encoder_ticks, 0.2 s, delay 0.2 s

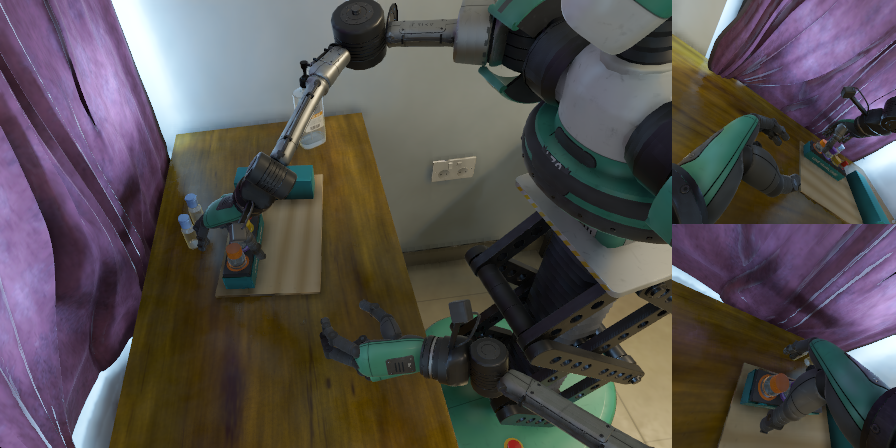R joints 97 36 -106 87 49 -75 93, 620 -193 859, 1 -6 -100, 86 -51 3, 96, tips 15 -12 123, 23 105 124, 6 106 126, -10 41 66, -22 39 60. L joints 40 60 -74 122 135 27 1, 457 34 880, 27 -93 -25, -96 -28 1, 54, tips 15 -12 125, 24 -82 126, 6 -81 125, -10 -40 66, -22 -39 59. Torso joints 237. Base. Camera 548 428 1508, -15 -68 -72, -96 27 -6
3148,2454,844,3037,2610,1198,3106,96,15,-12,123,23,105,124,6,106,126,-10,41,66,-22,39,60,2500,2734,1206,3441,3581,2355,2054,54,15,-12,125,24,-82,126,6,-81,125,-10,-40,66,-22,-39,59,237,0,0,2048

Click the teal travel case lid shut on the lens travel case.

3159,2461,852,3047,2618,1190,3093,96,15,-12,123,23,105,124,6,106,126,-10,41,66,-21,38,59,2499,2734,1206,3442,3581,2356,2055,55,15,-12,125,24,-83,125,6,-82,126,-10,-40,66,-21,-39,59,237,0,0,2048
